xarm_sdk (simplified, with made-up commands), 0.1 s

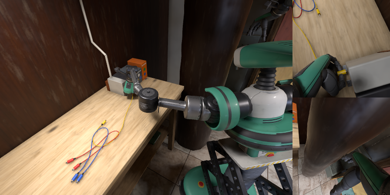R 421 -189 398, 0 0 -100, 100 0 0, 96, tips 15 -12 123, 21 106 124, 4 106 125, -13 107 122, -28 104 102. L 578 590 42, 68 -7 -73, 65 -42 64, 2, tips 16 -34 106, 19 -57 108, 6 -46 63, -10 -43 56, -22 -42 51. Base. Camera -368 562 678, 79 -9 -61, -16 -99 -6
right.set_servo_cartesian([420.6, -189.3, 397.8, 180.0, 0.0, 90.0])
right.set_gripper_position(850)
right.move_thumb(14.9, -12.0, 123.1)
right.move_index(21.1, 105.6, 124.2)
right.move_middle(3.9, 106.3, 125.3)
right.move_ring(-12.5, 106.7, 121.6)
right.move_little(-28.1, 104.4, 102.2)
left.set_servo_cartesian([578.2, 589.8, 41.7, 138.9, -13.8, 69.1])
left.set_gripper_position(18)
left.move_thumb(16.4, -34.2, 106.1)
left.move_index(19.1, -56.9, 107.8)
left.move_middle(6.2, -45.6, 62.9)
left.move_ring(-10.1, -43.3, 55.8)
left.move_little(-22.0, -41.8, 50.7)
base.move(0.0, 0.0, 0.0)

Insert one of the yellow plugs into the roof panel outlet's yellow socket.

right.set_servo_cartesian([422.0, -188.3, 397.4, 180.0, 0.0, 90.0])
left.set_servo_cartesian([582.6, 592.6, 40.7, 138.8, -14.1, 68.7])
left.set_gripper_position(0)
left.move_thumb(18.9, -47.2, 99.6)
left.move_index(21.4, -43.4, 100.4)
left.move_middle(6.3, -44.8, 62.2)
left.move_ring(-10.3, -42.9, 55.3)
left.move_little(-21.6, -41.8, 50.7)
base.move(0.2, 0.1, 0.0)
